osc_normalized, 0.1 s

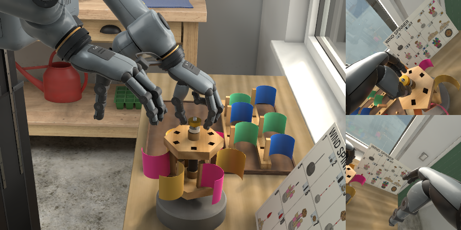R 466 -295 379, 22 1 -98, 97 6 22, 96, tips 17 -13 122, 29 106 123, 6 107 125, -18 107 121. L 515 -58 254, 2 0 -100, -99 -14 -2, 37, tips 17 -20 123, 26 -74 125, 6 -73 124, -13 -40 67. Base. Camera 828 -1047 812, -31 83 -47, 93 36 2

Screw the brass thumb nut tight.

[0.000, 0.000, 0.000, 0.000, 0.000, 0.000, -1.00, 0.000, 0.000, 0.000, 0.000, 0.000, 0.000, 0.000, 0.000, 0.000, 0.000, 0.000, 0.000, 0.000, 0.004, 0.000, 0.006, -0.005, 0.002, 0.26, 0.000, -0.006, 0.000, 0.000, 0.000, 0.000, 0.000, 0.000, 0.000, 0.000, 0.000, 0.000, 0.000, 0.000, 0.000]
